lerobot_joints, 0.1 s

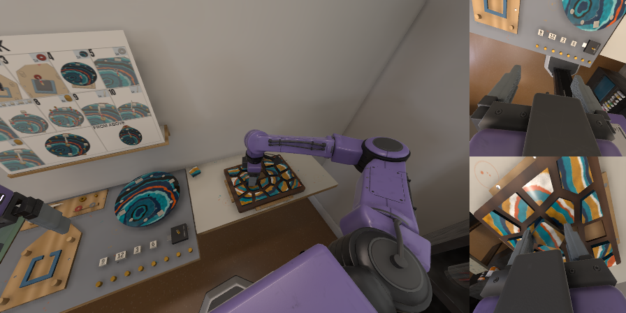R joints 92 66 78 113 -64 -96 13, 462 -279 64, 0 0 -100, 89 -46 0, 58. L joints 156 68 53 121 -14 -126 93, 373 276 312, 0 0 -100, 0 -100 0, 94. Torso joints 773. Base. Camera 123 -34 629, 62 -30 -72, -43 -90 0
{"right_j1.pos": 92.5, "right_j2.pos": 66.3, "right_j3.pos": 78.0, "right_j4.pos": 112.9, "right_j5.pos": -63.6, "right_j6.pos": -96.3, "right_j7.pos": 13.4, "right_grip.pos": 61, "left_j1.pos": 155.9, "left_j2.pos": 67.6, "left_j3.pos": 53.2, "left_j4.pos": 121.3, "left_j5.pos": -13.6, "left_j6.pos": -125.8, "left_j7.pos": 93.3, "left_grip.pos": 100, "t1.pos": 772.8, "forward.pos": 0.0, "left.pos": 0.0, "turn_left.pos": 0.0}

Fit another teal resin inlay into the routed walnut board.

{"right_j1.pos": 92.7, "right_j2.pos": 68.2, "right_j3.pos": 77.1, "right_j4.pos": 106.9, "right_j5.pos": -63.4, "right_j6.pos": -95.2, "right_j7.pos": 31.1, "right_grip.pos": 52, "left_j1.pos": 155.9, "left_j2.pos": 67.7, "left_j3.pos": 53.2, "left_j4.pos": 121.3, "left_j5.pos": -13.7, "left_j6.pos": -125.8, "left_j7.pos": 93.3, "left_grip.pos": 100, "t1.pos": 773.4, "forward.pos": 0.0, "left.pos": 0.0, "turn_left.pos": 0.0}
